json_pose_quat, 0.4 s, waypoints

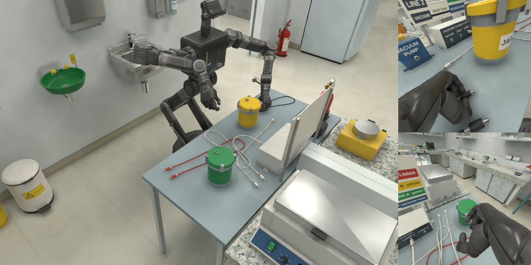R 467 -399 300, 43 30 -85, 57 -82 0, 14, tips 17 26 106, 17 68 108, 6 43 74, -10 40 66, -21 39 59. L 410 94 -4, -19 -38 -91, -89 46 -1, 6, tips 18 -31 106, 18 -59 108, 6 -44 74, -10 -40 66, -22 -39 59. Base. Camera 1192 -1326 1126, -52 56 -64, 73 68 0
{"right": {"position": [0.467, -0.399, 0.300], "rotation": [0.081, -0.917, -0.290, -0.261], "gripper": 0.014, "thumb": [0.017, 0.026, 0.106], "index": [0.017, 0.068, 0.108], "middle": [0.006, 0.043, 0.074], "ring": [-0.010, 0.040, 0.066], "little": [-0.021, 0.039, 0.059]}, "left": {"position": [0.410, 0.094, -0.004], "rotation": [0.182, 0.507, -0.835, 0.117], "gripper": 0.006, "thumb": [0.018, -0.031, 0.106], "index": [0.018, -0.059, 0.108], "middle": [0.006, -0.044, 0.074], "ring": [-0.010, -0.040, 0.066], "little": [-0.022, -0.039, 0.059]}, "base": [0.000, 0.000, 0.000]}

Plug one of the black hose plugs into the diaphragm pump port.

{"right": {"rotation": [0.081, -0.918, -0.288, -0.260], "gripper": 0.016, "index": [0.017, 0.069, 0.108], "middle": [0.006, 0.044, 0.074], "little": [-0.021, 0.040, 0.059]}, "left": {"position": [0.410, 0.095, -0.005], "rotation": [0.186, 0.508, -0.834, 0.111], "gripper": 0.000, "thumb": [0.020, -0.052, 0.094], "index": [0.022, -0.042, 0.095], "middle": [0.006, -0.044, 0.070], "ring": [-0.010, -0.040, 0.062], "little": [-0.020, -0.039, 0.055]}, "base": [0.000, 0.000, -0.001]}
